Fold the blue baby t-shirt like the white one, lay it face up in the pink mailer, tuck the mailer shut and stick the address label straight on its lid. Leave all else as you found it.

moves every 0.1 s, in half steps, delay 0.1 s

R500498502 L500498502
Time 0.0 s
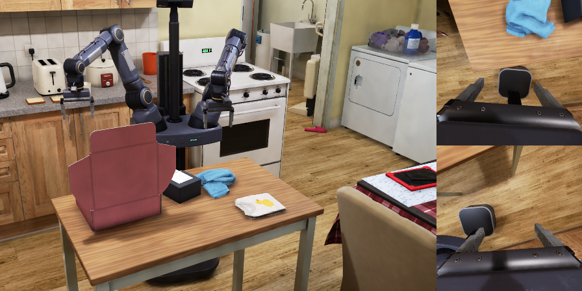C523 R348678745500600500404500472110e375597816 L505688758500600500404500472110e524599827

B505500504
B516499514
B532499527
B547498539
B555499546
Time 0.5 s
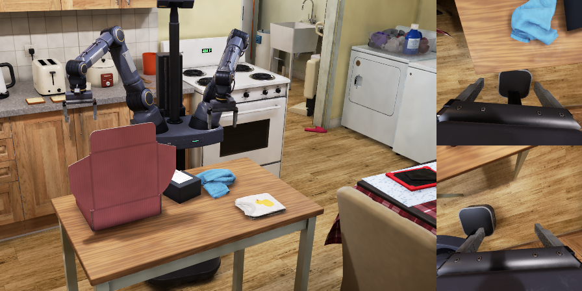C523 R356677733500600500406500467110e378597807 L512688753500600500406500467110e527599824

B559499550
B557499548
L503500504 B548499541
B537499532
B520499517
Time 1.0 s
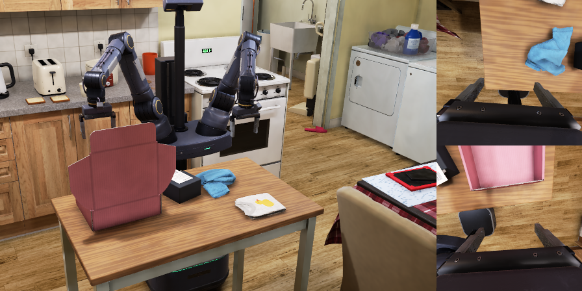C523 R386678691500600501412500452110e395597769 L536688737500600500412500452110e539599811

hold
hold
hold
hold
hold
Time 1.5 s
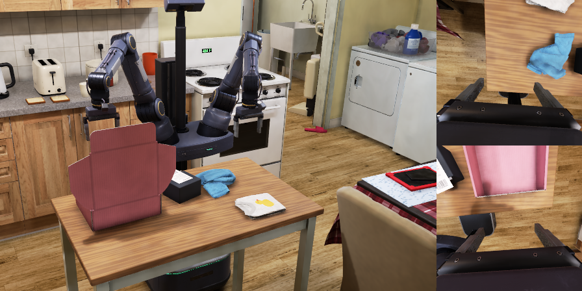C523 R389677688500600500413500450110e399597763 L538688737500600500413500450110e541599809

hold
R501498504
hold
hold
hold
R518498502 L498500502
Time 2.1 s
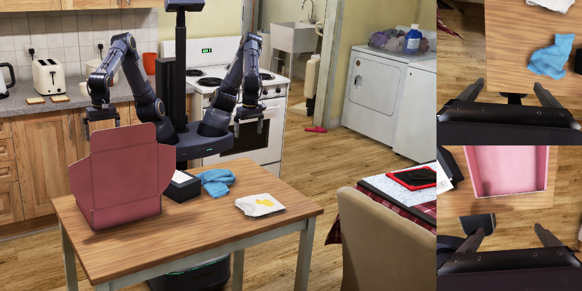C523 R389678688500600500413500450110e399597762 L539688736500600500413500450110e541599809

R536498501500500500496 L496500501500502500496
R549498502 L494500501500504500500
R553500503500500500493 L492498501500504500493
R557500503 L492500501500504500500
R559500500500500500490 L492500499500504500497
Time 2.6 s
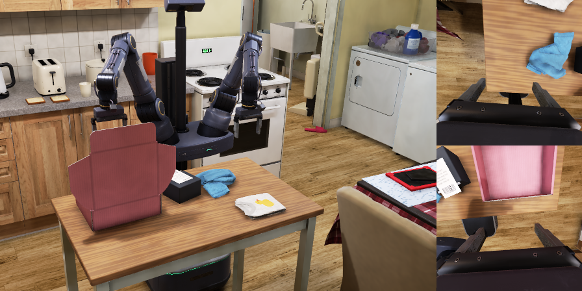C523 R398678687500600500413500450110e399597763 L538688736500600500412500452103e541599808

R564502500 L492502499500504500500
R568504499500500500497 L490502497498504500497
R571504501 L488502500498504500500
R573504500500500500496 L488502500500506500496
R575504500 L488504498500506500500
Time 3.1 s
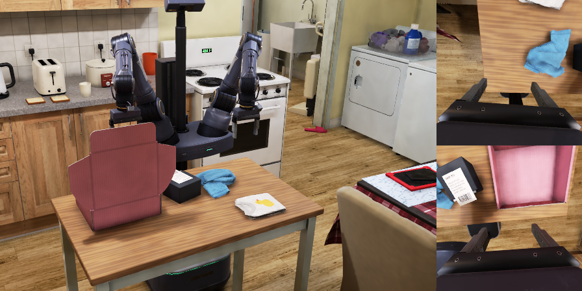C523 R415679687499600500413500451097e399597760 L535689735500600500411500455097e541599807

R577506500500500498496 L485506496500506500496
R579508500 L484508498500506500500
R581510499498500500496 L486508498500506500496
R580512497498500500500 L485508496500506500500
R580512497500500500496 L483510496500506500496
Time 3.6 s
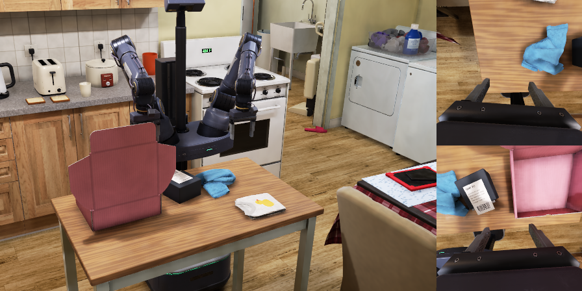C523 R435681686500600500413500451085e401599752 L531691734500600500408500460085e540600805

R578514498 L483510496500506500500
R576514498500500498495 L483512496500506500495
R578514498 L481512494498506500500
R576516498498500500496 L481514494498506500496
R574518498 L481514494500506500500
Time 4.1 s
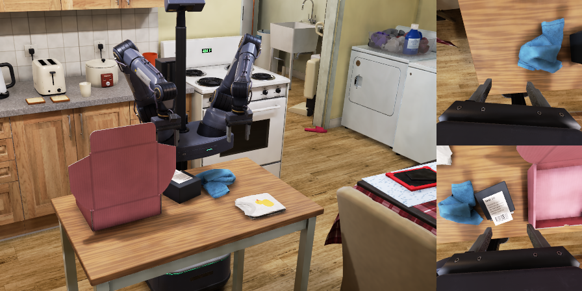C523 R455685684500600500413500451076e407602741 L527694732500600500406500465076e539600802

R572520498500500500496 L481516496500506500496
R570520497 L481516494500506500500
R566520497500500498496 L483516496500506500496
R566520497 L481516494500506500500
R564520498500500500496e539524462 L481516496500506500496
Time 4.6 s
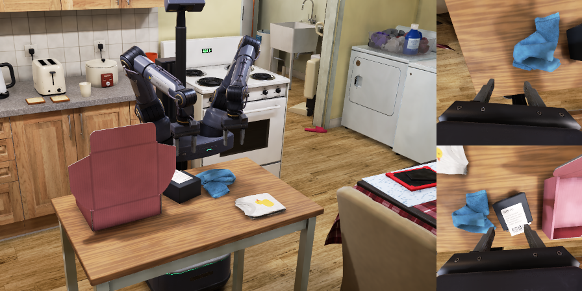C523 R474690683500600500413500451064e417607730 L522698730500600500404500470064e538602797

R562522498500500500500 L481518494500506500500
R556522497 L483520494498506500500
R554526497 L483522494498506500500
R550528497498500498495 L483526496500506500495
R546536498 L483532496500506500500
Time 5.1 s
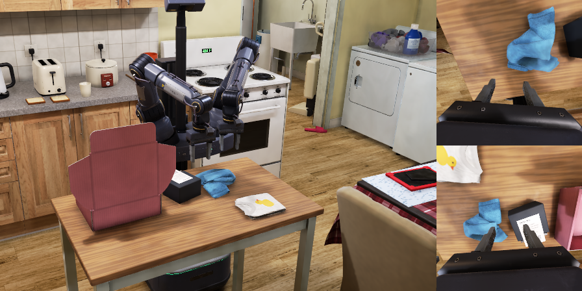C523 R489696681500600500413500451060e427612722 L518703729500600500403500476060e537603793

R540538497500500500500 L483536494500506500500
R538542497 L483540494
R536542497500500500496 L485542494500504500496
R532540498 L487538496500504500500
R530540500 L487536496498504500500
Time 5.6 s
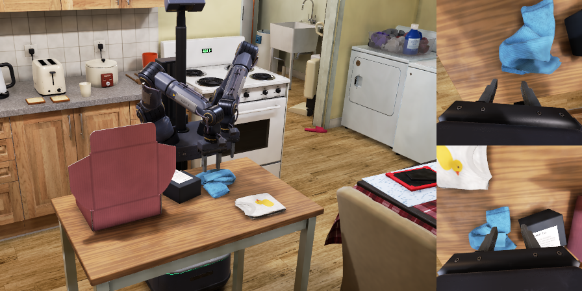C523 R500707680499600500413500451051e437619716 L514713727500600500402500480051e535606785

R524534499 L488532498498504500500
R522530499 L490528499500504500500
R514518500 L494516499
hold
hold
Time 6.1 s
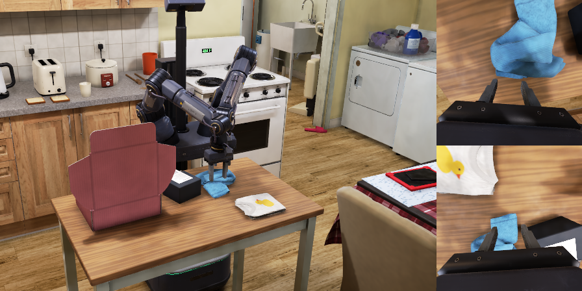C523 R506715679500600500413500451051e444625713 L511721726500600500401500483051e533610779

hold
hold
L500500502
R498496502
R499496504
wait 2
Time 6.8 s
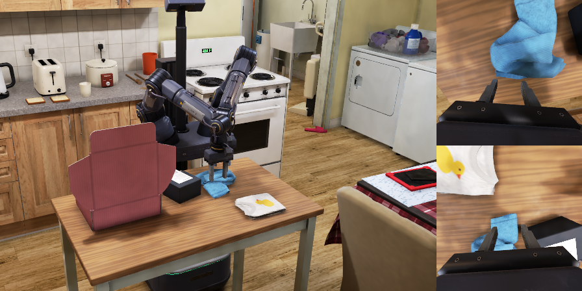C523 R506715679500600500413500451051e443624713 L511721726500600500401500483051e533610779

hold
R500512502 L498508500
R499530504 L496520499500502500497
R499546504 L496530497
R499552504 L495534495
R499554504e508528483 L495536495
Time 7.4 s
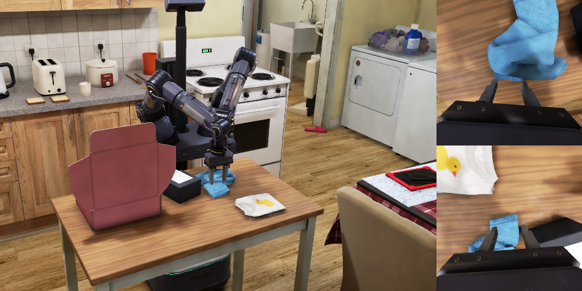C523 R506721679500600500413500451051e445626712 L510725725500600500401500484051e533612777

R499556506 L496538497498502500497
R501548506498500498500 L497532496
R501536504 L498526498
R501520504 L498514498500500500500
R500506502500500500497
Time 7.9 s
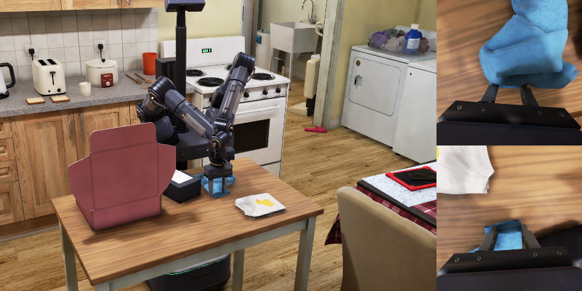C523 R506733680500600499413500451051e447632709 L510734723500600499401500485045e532616771

hold
R498504502
hold
hold
hold
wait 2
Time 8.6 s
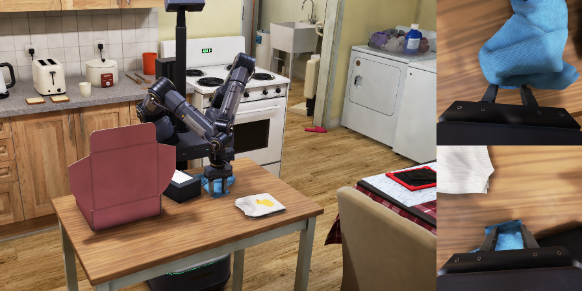C523 R507734680501600500413500451048e447632709 L509734723499600499401499485045e532616771

R498502502500500502490 L500502502502500500490
R498502502500500502490 L500502502502500500490
R498504502500500500490 L498504502500500498490
hold
hold
R496504501498500502500 L503502504502500498503
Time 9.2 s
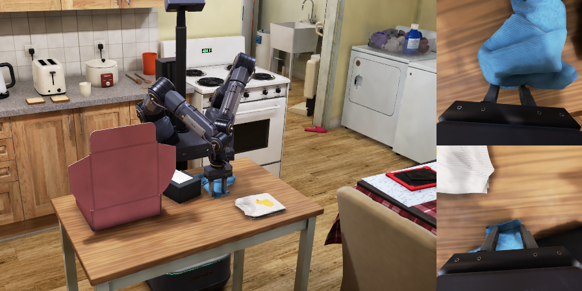C523 R507734680501600500413501451039e447632709 L509734723499600499401499485035e532616771

R496504501498500502503
L500504502
R498504502500500502490 L500504502502500500490
R498502502500500502490 L501504504502500500490
R498504502500500502490 L501504504500498498490
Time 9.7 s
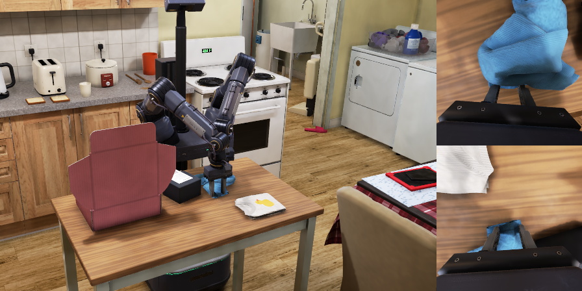C523 R506734680501600500413501451042e447632709 L509734723499600500401499486038e532617771

hold
R498504502498500500500
R498504500498500500503 L502502502
L503502504502500500504
L503504504
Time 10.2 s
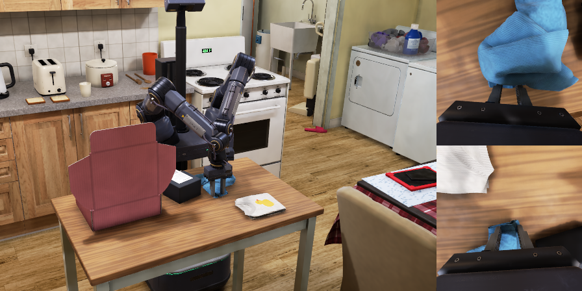C523 R506734680501600500413501451035e447632709 L509734723499600499401499485028e532616771

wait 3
R498502502
hold
R498504502
hold
hold
L500504502
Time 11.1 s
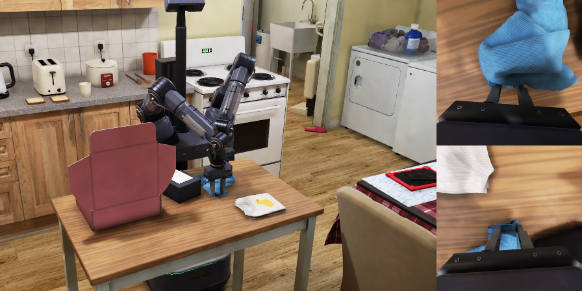C523 R506734680501600500413501451035e447632709 L509734723499600499401499485032e532616771

hold
hold
hold
hold
hold
hold
hold
hold
hold
L501502504
hold
L500504502
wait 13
L501502504
hold
L500504502
hold
hold
hold
hold
hold
R498504502500500502490 L501502504500500498490
R498504502500500502490 L501504504500500498490
R498504502500500500490 L500504502502500498490
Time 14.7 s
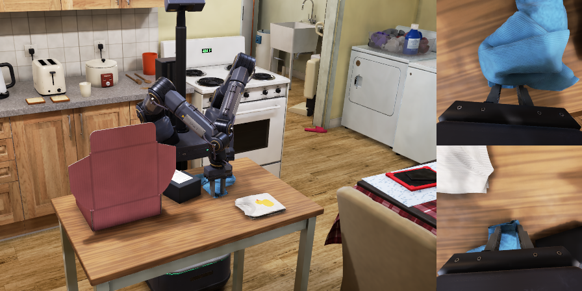C523 R506734680500600500413500451035e447632709 L509734723499600499401499485032e532616771

hold
R498504500
R498504500498500502503 L501504504500500500503
R498504500498500502493 L503504504500500500495
R498504502500500502490 L501504504502500500490
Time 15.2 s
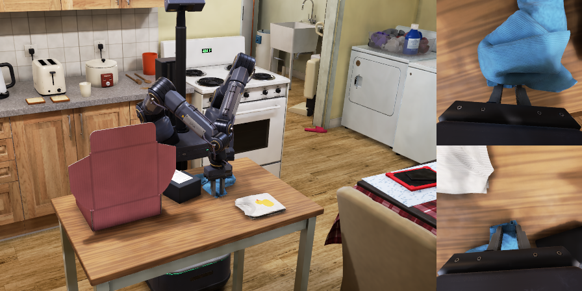C523 R506734680501600500413500451028e447632709 L509734723499600499401499485026e532617771

R498504502500500500490 L501502504502500498490
R498504502500500500490 L501504504502500498490
hold
L501504504500500500504
R498504500498500502493 L501504504500500500496
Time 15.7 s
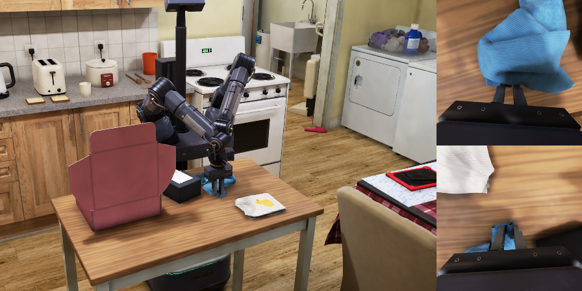C523 R507734680501600500413501451018e447632709 L509734723499600500401499485016e532617771

hold
L501502504502500498500
R496504501500500500504 L503504504
hold
hold
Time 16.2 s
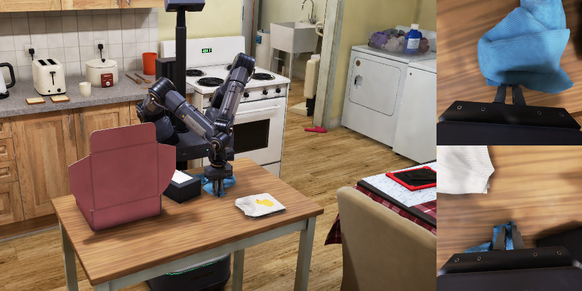C523 R507734680501600500413501451012e447632709 L509734723499600499401499486012e532616771

R498504502498500500496 L503504504502500500494
hold
R498502502500500502495 L501502504500500498505
hold
R498504502 L500504502
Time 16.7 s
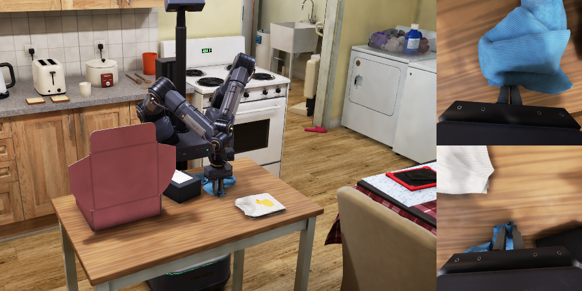C523 R507734680500600500413500451007e447632709 L509734723500600499401499486003e532617771

R498504502498500500503 L500504502502498500500
R496504503500500500495 L501504504502498500495
hold
hold
R498504502
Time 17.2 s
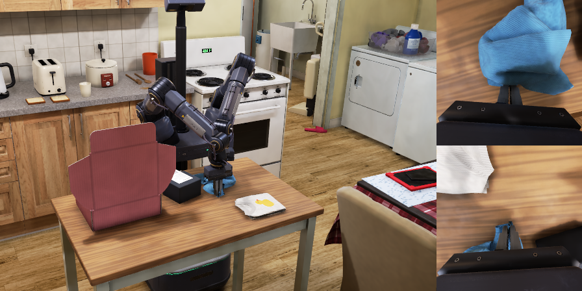C523 R507734680501600500413501451004e447632709 L509734723499600500401499485002e531617771

hold
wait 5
R500492500498502500500 L501492508500502500500
R500478500498506500500 L500480514
R502466500500510500500 L500470518500502500500
R502460500500510502500 L498464518502502500500
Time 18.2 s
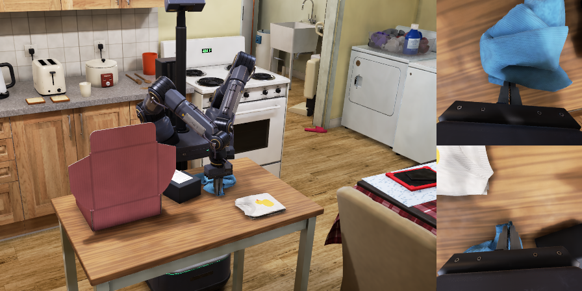C523 R507731680501600499412500453004e447631710 L509732725499600500401499486002e532615772

R504456497500512502500 L500462518502504500500
R504454497500512500500 L501458520
R502452498500514500500 L503456520500504500500
R502450500500514500500 L505456520500504500500
R504448499500514500500 L507454519500504500500
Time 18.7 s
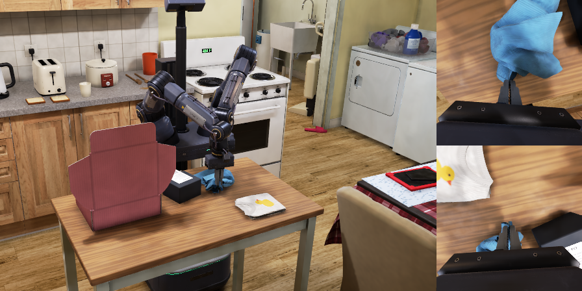C523 R507720679500600500407500463004e446626712 L510721729500600500401500489002e533609780

R502446500498516500500 L509452519500504498500
R500446500500518502500 L510448515500506498500
R500446500500518500500 L510448513500510500500
R500444502500522500500 L514446512502514500500
R499440504500524500500 L518444514502516500500
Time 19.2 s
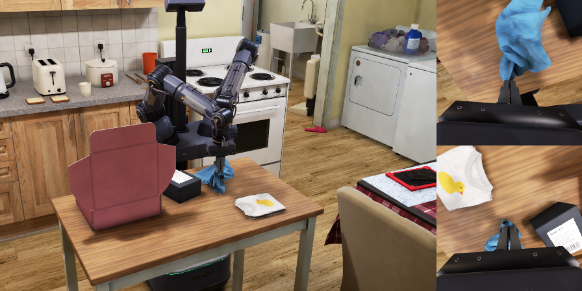C523 R508706679500600500403500477004e445621716 L513708733500600500400500495002e536604791

R496438503500526500500 L522440513500518500500
R496436503500528500500 L526438513500520500500
R497436504500528500500e494486513 L528438514500522500500
R497438506500526500500 L528438514500522500500
R495438505500528500500 L532436516500522500500
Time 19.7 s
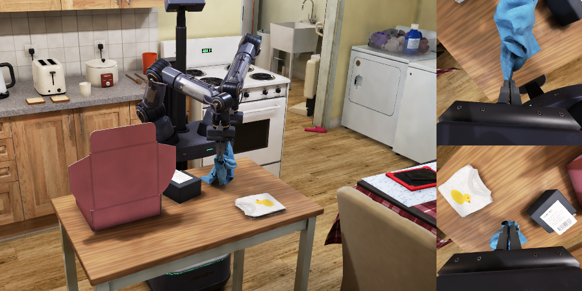C523 R507690679500600500400500501004e443616721 L519693736500600500401500512002e539600802

R493440505500528500500 L532438516500522500500
R493442505500530500500 L534442514500522500500
R493446507500530500500 L534446512500522500500
R495452507500528500500 L532450512500522500500
R493454507498528500500 L530452512500524500500
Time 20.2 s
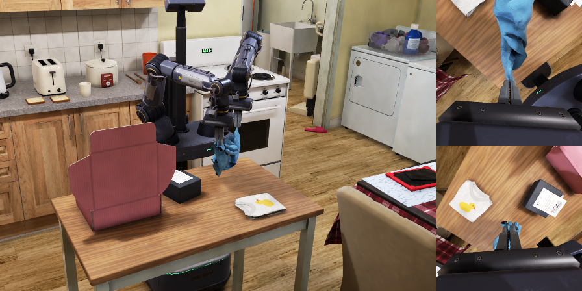C523 R506676680500600500403500526004e442612725 L528678739500600500405500531002e541598812

R491458511500528502500 L532454510500524498500
R492460513500528500500 L531458506500526498500
R490462515500528500500 L533460504500526500500
R488464518500528500500 L531462502500526500500
R489466522500528500500 L530464500500524500500
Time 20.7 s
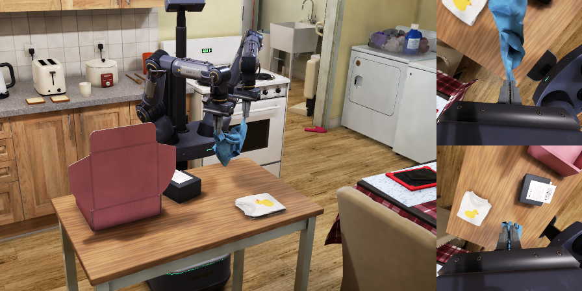C523 R504666683499600500413500549004e441609729 L536667740500600500414500552002e542598818

R487466524500526500500 L530466498500524500500
R487470526500524500500 L530468498502524500500
R485472526500524500500 L530470496500524500500
R486476528500524500500 L529472494500522500500
R486476528500522500500 L527476494500520498500
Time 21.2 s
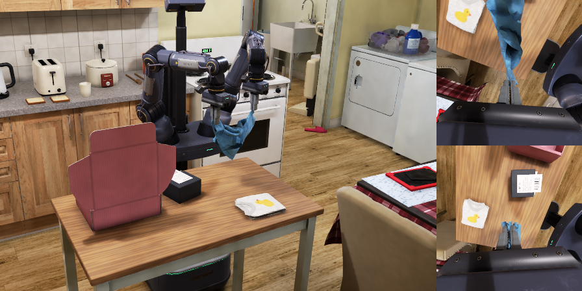C523 R501658689500600500426500567004e438605734 L544659739499600500428499569002e544598817

R488478528500520500500 L527478494500520498500
R485480526500520500500 L527478492500520500500
R487484526500520500500 L525480493500518500500
R487486526500518500500 L523482493500516500500
R487488524500518500500 L521484493500516500500
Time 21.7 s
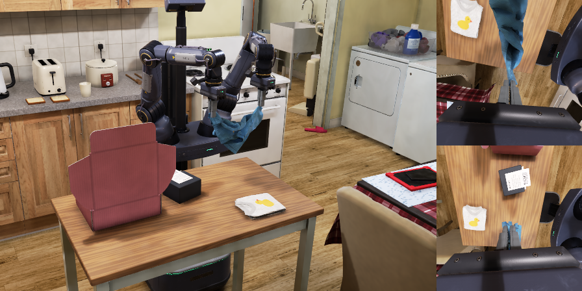C523 R498653695500600500440500580004e434601739 L552653737500600501441499580002e546599815

R487488522500516500500 L519486493500514500500
R489490522500514500500 L518490496500514498500
R490492519500512500500 L516492496498512498500
R494494513500508500500 L510494497
L502496500
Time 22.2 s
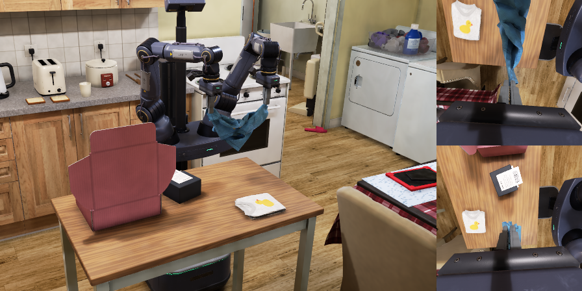C523 R496651700500600499450500587004e431599743 L557651735500600500450500587002e547600812

hold
hold
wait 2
L496496503
hold
L496498503500502500500
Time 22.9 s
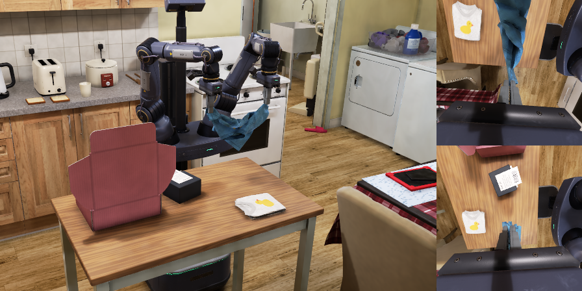C523 R496651701499600500450500587004e430599743 L557650735500600500450500587002e547601812

hold
hold
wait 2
R492508513 L496508515
R485518524 L491518525
R482524533 L486524534
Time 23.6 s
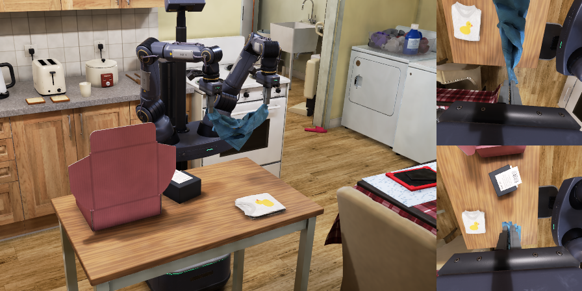C523 R496652701499600500450500587004e430599744 L556651735500600500451500587002e547600813

R482526533 L485526536
R482528533 L487528536
R482532533 L487530536
R480534533 L487534536
R480536533 L487538536
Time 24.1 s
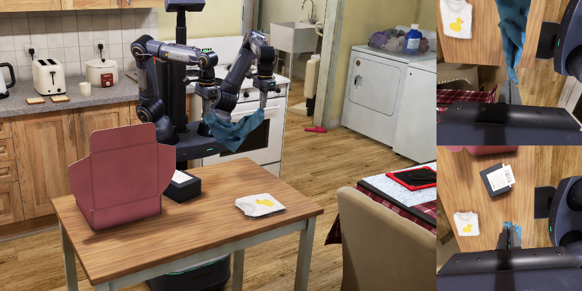C523 R491659709499600499450500587004e423597748 L553658744500600500451500587002e545598822

R482536531 L487538536
R484538530 L488538534
R486542528 L490542532
R485544526 L490544530
R487546524 L490546528
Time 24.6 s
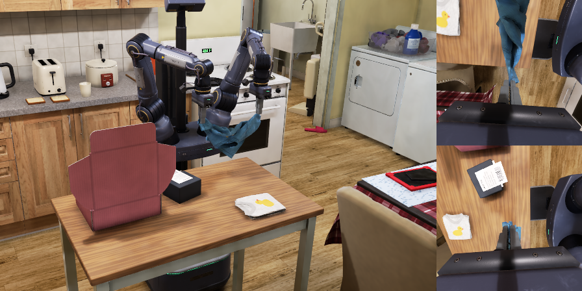C523 R487669717499600499450500587004e418596751 L550669753500600500451500587002e543597830

R487546522 L491546523
R490548517 L492548519
R492548513 L494550517
R493550511 L496550513
R495552509 L495552511
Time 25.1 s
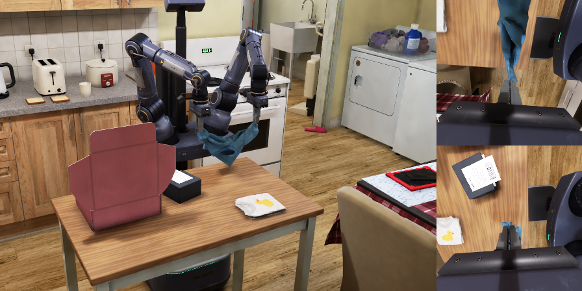C523 R485682722499600500450500587004e418596751 L549681758500600500451500587002e542597832

R499552504 L497552504
R502552498 L502552498500500500500
R505556489e526510470 L507556489
R510556483 L512556484
R513556476 L517556478
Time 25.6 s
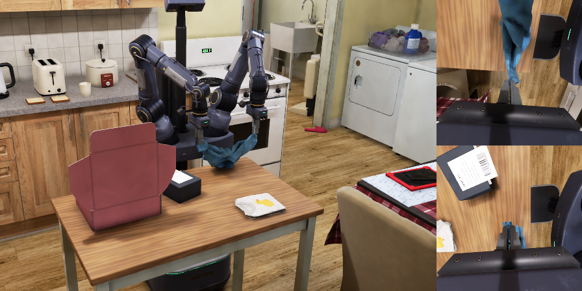C523 R485696722499600500450500587004e423597747 L549696758500600500451500587002e546598826

R516554472 L521554473
R520552465 L522552469
R521550463 L522550467
R520548465 L522548467
R520544465 L522544467
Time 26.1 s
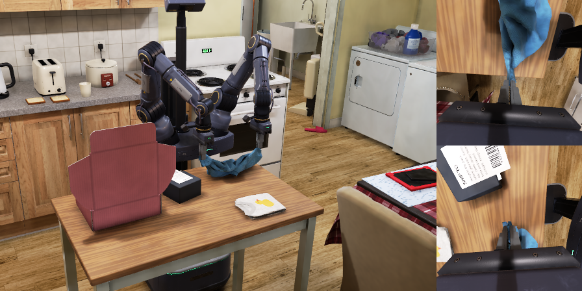C523 R490710713499600500450500587004e434602737 L554710750500600501451500587002e552603812

R518540467 L522540467
R518536469 L518536469
R518532469 L518532471
R518530467 L518530469
R516528468500502498500 L518528469
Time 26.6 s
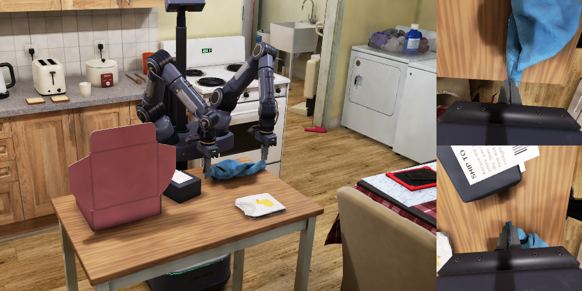C523 R495721704499600500450500587004e443609729 L560721742500600501451500587002e558610800

R516526470 L516526470
R516522470 L518522469
R516520472 L516520472
R517518474 L515518474500498500500
R515516476 L515516474
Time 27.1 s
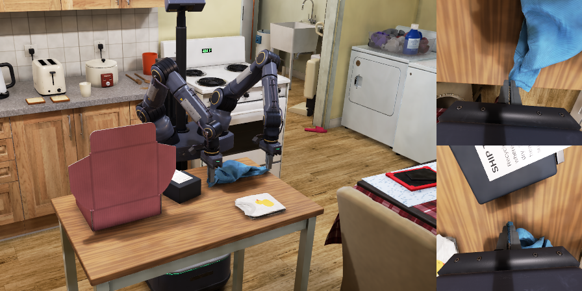C523 R499728696500600500451500587004e448616723 L565728733500600500451500587002e561617792

R513514476 L513514476
R511512478 L512512480
R506506487 L507506489
L501500496
hold
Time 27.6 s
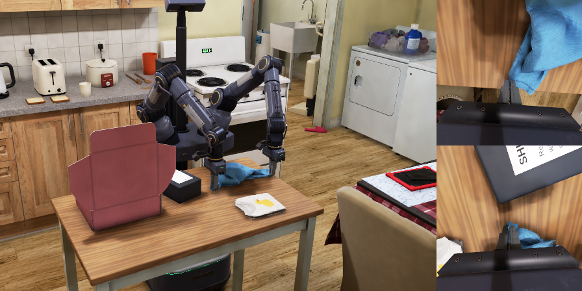C523 R503732690500600500451500587004e452621720 L568732728500600501450499587002e563622787

hold
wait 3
R498498502500500500524 L498498502500500500526
hold
hold
hold
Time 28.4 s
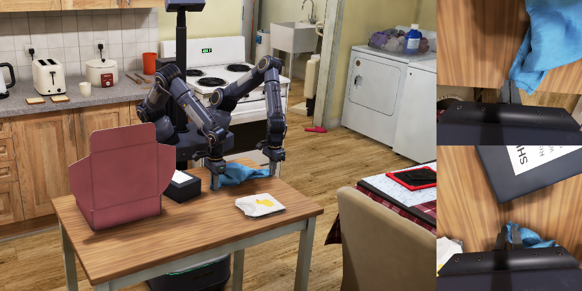C523 R503731690500600500450500587017e452620720 L568731728500600501450499587004e563622787

hold
hold
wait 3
R500486500 L500486502
R500470500500500500503e486494500 L502470502498500500503
R500458500500498500500e482488502 L503458504498498500500
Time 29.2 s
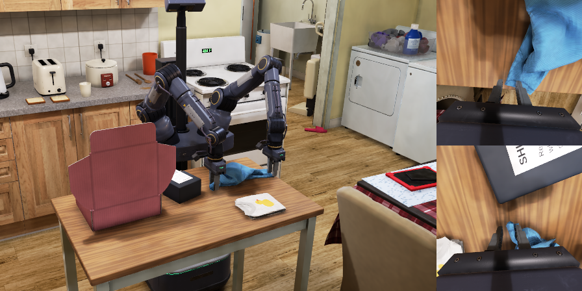C523 R503731690500600500451500587028e452620720 L568731728500600501450499587028e563621787

R498456500500498500504 L501456504500498500504
R500454502500496500500 L501456504500498500500
R500456502 L499460504500498500500
R500460500500494500500 L499468506500496500500
R498468500500492500503 L497480506500492500504
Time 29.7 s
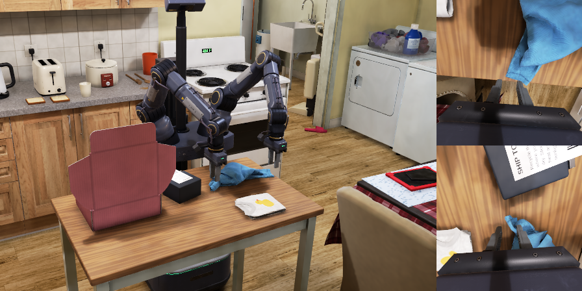C523 R503720690500600500449500586032e447616723 L569720728500600500449500586032e561616793

R496476503500484500500 L493490509500486500500
R497480506500478500500 L487496512500482500500
R495482511500474500500 L480498515500478500500
R494482513500474500503 L474498516500478500504
R492484515500474500500 L466498519500478500500
